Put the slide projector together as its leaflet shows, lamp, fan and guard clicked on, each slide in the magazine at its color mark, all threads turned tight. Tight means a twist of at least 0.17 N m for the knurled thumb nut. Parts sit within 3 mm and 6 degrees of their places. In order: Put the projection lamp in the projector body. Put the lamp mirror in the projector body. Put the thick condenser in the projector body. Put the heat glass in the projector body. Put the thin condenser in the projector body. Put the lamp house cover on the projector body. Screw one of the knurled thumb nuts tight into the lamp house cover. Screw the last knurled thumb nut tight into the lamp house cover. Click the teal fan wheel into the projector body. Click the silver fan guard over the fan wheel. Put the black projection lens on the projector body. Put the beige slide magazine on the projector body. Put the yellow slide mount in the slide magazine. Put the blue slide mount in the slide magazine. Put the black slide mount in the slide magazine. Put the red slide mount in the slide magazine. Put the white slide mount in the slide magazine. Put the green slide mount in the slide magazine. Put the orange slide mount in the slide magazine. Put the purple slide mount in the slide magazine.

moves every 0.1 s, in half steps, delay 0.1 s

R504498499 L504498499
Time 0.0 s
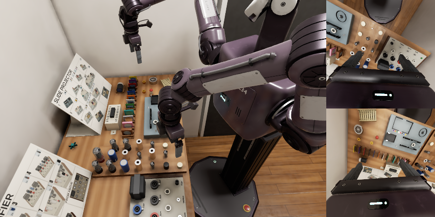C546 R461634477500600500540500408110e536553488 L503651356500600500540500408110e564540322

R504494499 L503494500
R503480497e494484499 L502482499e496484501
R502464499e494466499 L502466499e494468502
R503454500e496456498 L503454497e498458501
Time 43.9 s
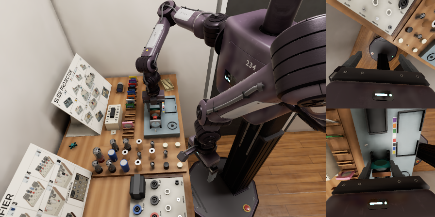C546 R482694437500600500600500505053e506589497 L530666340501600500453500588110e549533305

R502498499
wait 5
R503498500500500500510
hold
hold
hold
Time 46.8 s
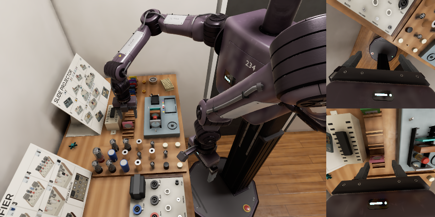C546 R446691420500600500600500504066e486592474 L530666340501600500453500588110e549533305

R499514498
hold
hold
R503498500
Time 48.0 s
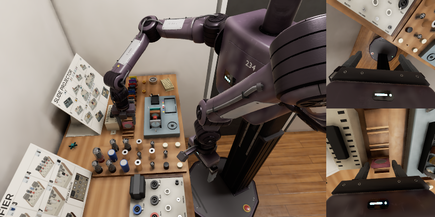C546 R445702420500600500600500504066e485596471 L530666340501600500453500588110e549533305

hold
hold
R502496499500500500476
hold
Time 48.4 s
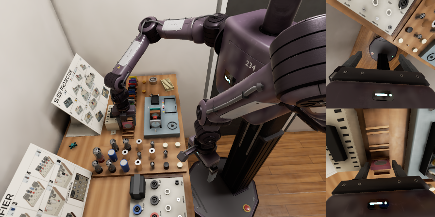C546 R445703420500600500600500504066e485596471 L530666340501600500453500588110e549533305

hold
hold
hold
hold
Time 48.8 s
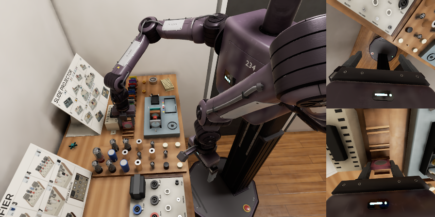C546 R445703420500600500600500504053e485596471 L530666340501600500453500588110e549533305

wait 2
R504484499
R504464499
R502436499
R506418501
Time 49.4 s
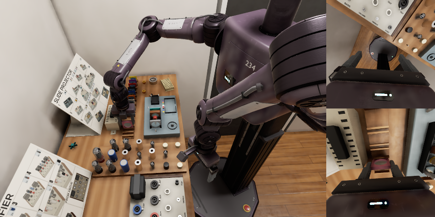C546 R445695420500600500600500504053e486593474 L529666340501600500453500588110e549533305

R520420509
R539432523
R562448535
R582466547
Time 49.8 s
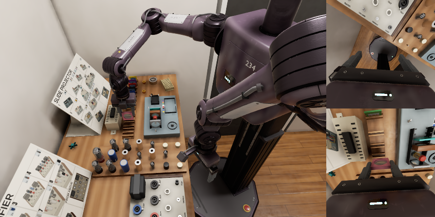C546 R451681424499600500600501504053e492588484 L530666340501600500453500588110e549533305

R591478552
R591484552
R591492552
R586502549
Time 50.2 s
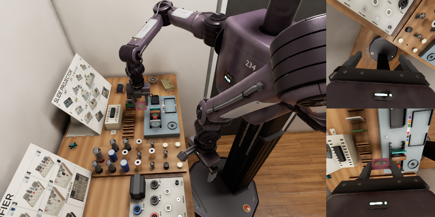C546 R473677437499600500600501504053e507586498 L530666340501600500453500588110e549533305

R565524535500498500500
R538544521
R518544509
R506534501
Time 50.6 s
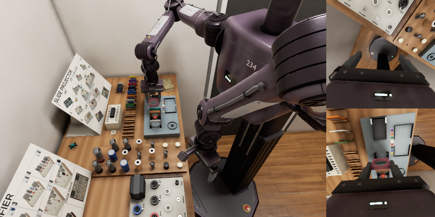C546 R482684443500600500600500505053e514586503 L530666340501600500453500588110e549533305

R502518499500500500500
hold
hold
hold
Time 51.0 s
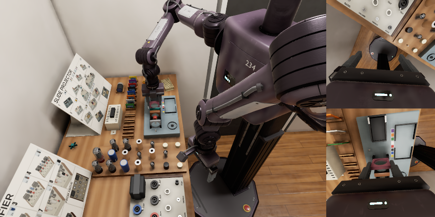C546 R482687443500600500600500505053e513587502 L530666340501600500453500588110e549533305

hold
hold
R502500499
R502504499
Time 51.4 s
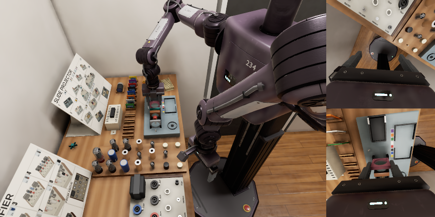C546 R482687443500600500600500505053e513587502 L529666340501600500453500588110e549533305

R504508499
R504510499
R503508500
R502508499
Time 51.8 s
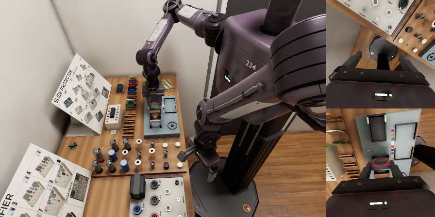C546 R482689443500600500600500505053e512587502 L530666340501600500453500588110e549533305

R502508499
R503508500
R503508500
R502508499
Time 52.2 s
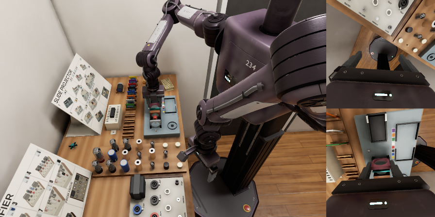C546 R482691443500600500600500505053e512588501 L530666340501600500453500588110e549533305

R503508497
R504508499
R503508500
R502504499
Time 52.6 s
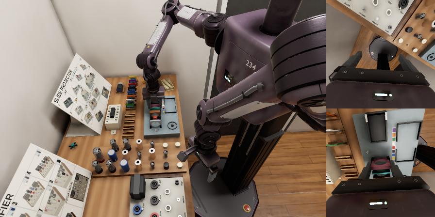C546 R482694443500600500600500505053e511588501 L530666340501600500453500588110e549533305

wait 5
R503498500
hold
R503498497500500500510
hold
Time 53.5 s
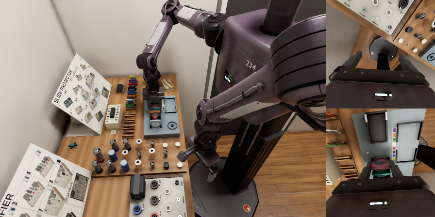C546 R482694443500600500600500505053e511588501 L530666340501600500453500588110e549533305

hold
hold
hold
hold
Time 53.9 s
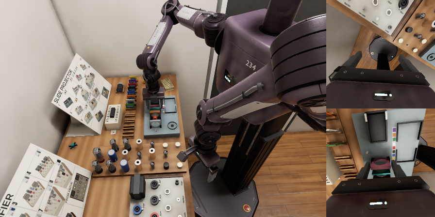C546 R482694442500600500600500505063e511588501 L530666340501600500453500588110e549533305

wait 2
R503484500
R500466500
R496448498
R483440498
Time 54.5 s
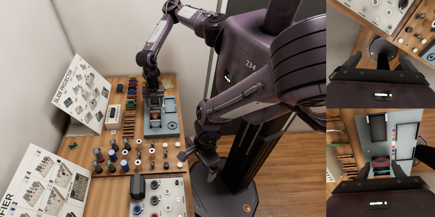C546 R481686443500600500600500505063e513587502 L530666340501600500453500588110e549533305

R451452493
R419472489500500500523
R402488487
R396498489
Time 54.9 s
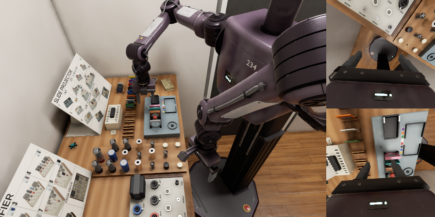C546 R465681441500600500600500505063e506588497 L530666340501600500453500588110e549533305

R396502489
R400504488e442504444
R400504488501502502500
R399506489
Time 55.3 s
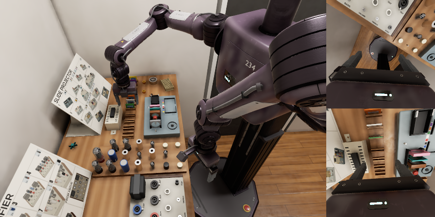C546 R442682438500600500600500504086e493589485 L530666340501600500453500588110e549533305

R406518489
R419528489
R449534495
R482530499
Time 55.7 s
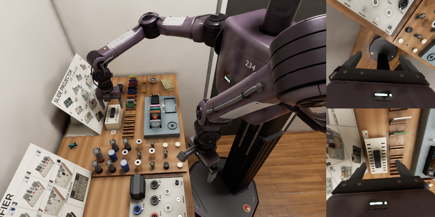C546 R423689436501600500600499504086e484593471 L529667340501600500453500588110e549533305

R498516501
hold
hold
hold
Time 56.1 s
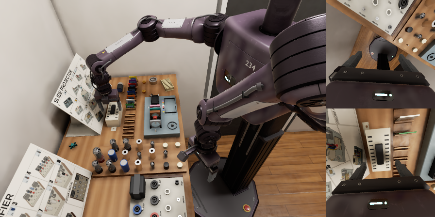C546 R423690437500600500600500504086e484594470 L530666340500600500453500588110e549532305

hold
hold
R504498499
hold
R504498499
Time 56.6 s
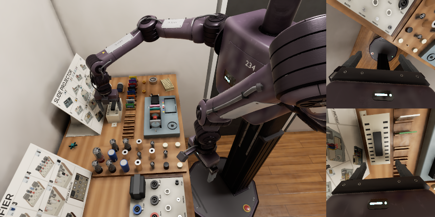C546 R423690436500600500600500504086e484594470 L529666340501600500453500588110e549533305

hold
hold
R503492507
R502484522
R499476540
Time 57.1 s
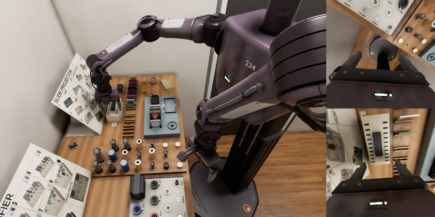C546 R423689438500600500600500504086e485593472 L529666340501600500453500588110e549533305

R497472551
R499486550
R500506538
R501520520
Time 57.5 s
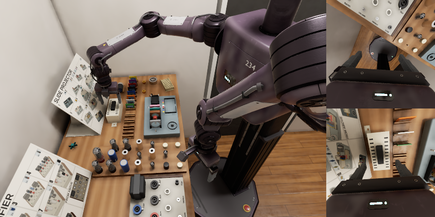C546 R422686448500600500600500504086e487592476 L530666340501600500453500588110e549533305

R502522506
hold
R504502499
hold
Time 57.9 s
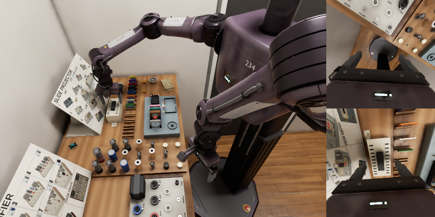C546 R422690450500600500600500504086e487593475 L529666340501600500453500588110e549533305

hold
R503508500500498500500
R502518499
R502526499
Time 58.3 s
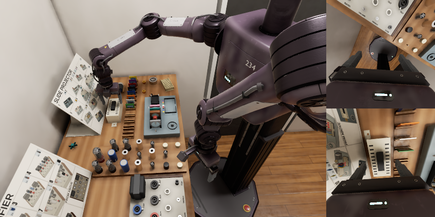C546 R422692450500600500600500505086e486594474 L530666340501600500453500588110e549533305

R503530500
R504532499
R504530499
R503524500
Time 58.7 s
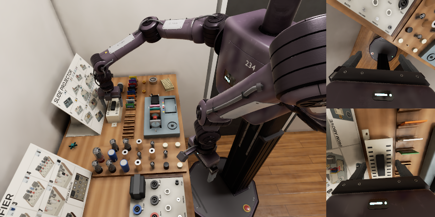C546 R422699450500600500600500505086e486598472 L530666340501600500453500588110e549533305

R502518499e493506482
R504510499
hold
hold
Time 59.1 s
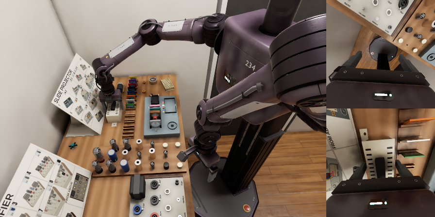C546 R422703450500600500600500505086e485598471 L530666340501600500453500588110e549533305

R503498500500500500472
hold
hold
hold
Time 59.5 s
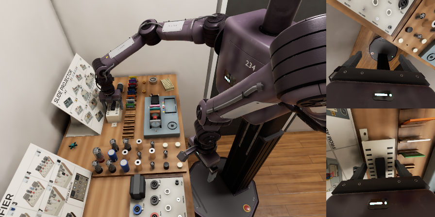C546 R422703450500600500600500505070e485598470 L530666340501600500453500588110e549533305

hold
hold
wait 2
R504482499
R504462499
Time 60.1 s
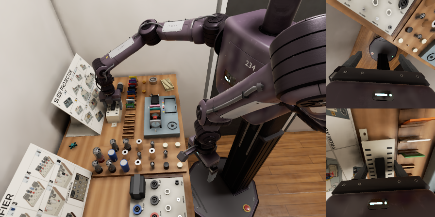C546 R422702450500600500600500505070e485598471 L529666340501600500453500588110e549533305

R503438497
R509420495
R531420490
R555432482
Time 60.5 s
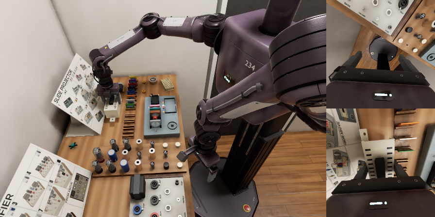C546 R425687449500600500600500505070e488591478 L529666340501600500453500588110e549533305

R578450476
R593462469
R600472465
R602476464
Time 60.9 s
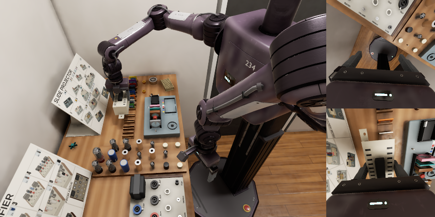C546 R446677442499600500600501505070e497588489 L530666340501600500453500588110e549533305

R602476464
R600476465
R600480465
R600482465
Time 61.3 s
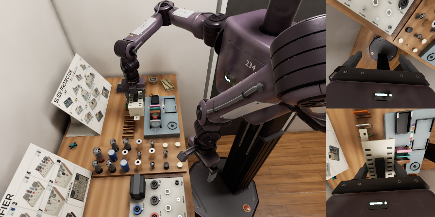C546 R465673436499600500600501505070e503587495 L530666340501600500453500588110e549533305

R596494466
R587510471e500496503
R556536480
R524554491
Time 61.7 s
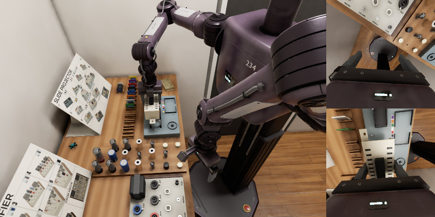C546 R482676430500600500600500505070e504587496 L530666340501600500453500588110e549533305

R509552498
R503536500
R503516497
hold
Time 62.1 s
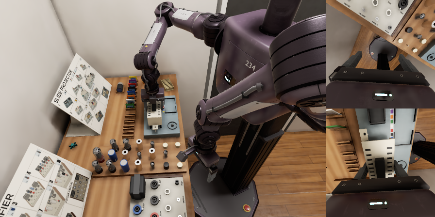C546 R483685429500600500600500505070e503589495 L529666340501600500453500588110e549533305

hold
R503498500
hold
hold
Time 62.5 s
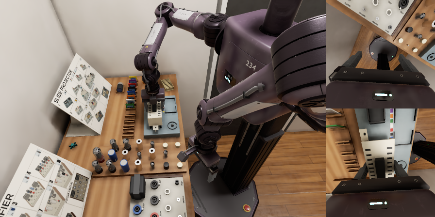C546 R483685429500600500600500505070e503589495 L530666340501600500453500588110e549533305

R502500499
R502502499
R503506500
R503508500
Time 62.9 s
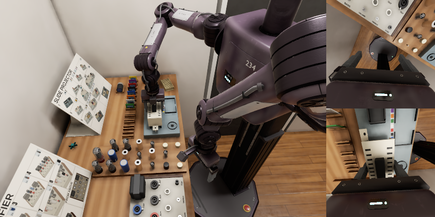C546 R483686430500600500600500505070e503590495 L530666340501600500453500588110e549533305

R502508499
R502508499
R503506500
R504506499
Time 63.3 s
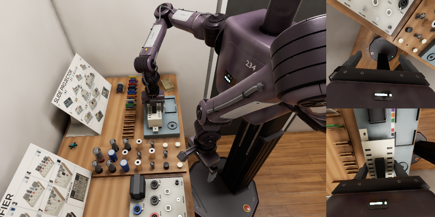C546 R483688430500600500600500505070e502590494 L529666340501600500453500588110e549533305

R503508497
R502508499
R503508500
R503508500
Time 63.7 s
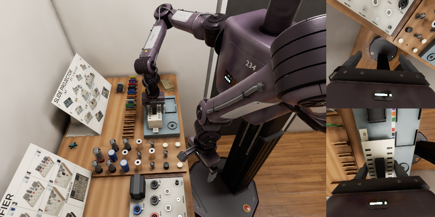C546 R483691430500600500600500505070e502591494 L530666340501600500453500588110e549533305

R502506499
R502506499
R504508499
R504504499
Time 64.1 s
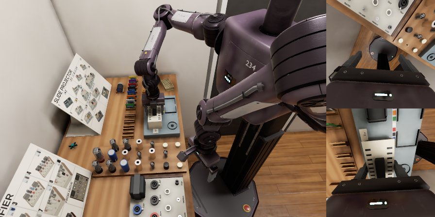C546 R483693430500600500600500505070e501591493 L530666340501600500453500588110e549533305

R502498499
hold
R503498500
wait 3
R504498499500500500510
hold
hold
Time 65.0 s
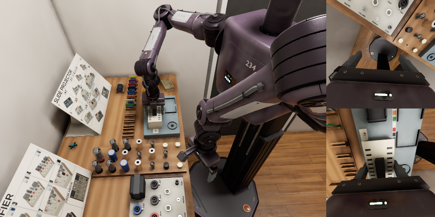C546 R483693430500600500600500505075e501592493 L530666340501600500453500588110e549533305

hold
hold
hold
R502484499
R502466499
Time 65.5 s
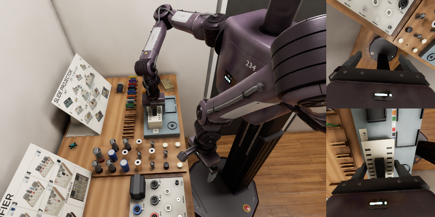C546 R483691430500600500600500505080e502591494 L529666340501600500453500588110e549533305

R502444499
R501430502500498500500
R498440520500490500500
R493462542500480500500
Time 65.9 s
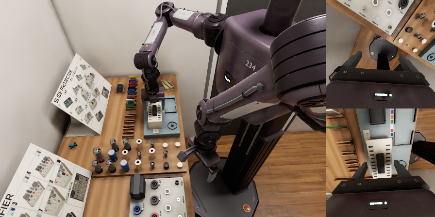C546 R482680430500600500600500507080e506588497 L530666340501600500453500588110e549533305

R486486568500466500500
R479506589500456500463
R477518596500452500500
R477524596500450500500
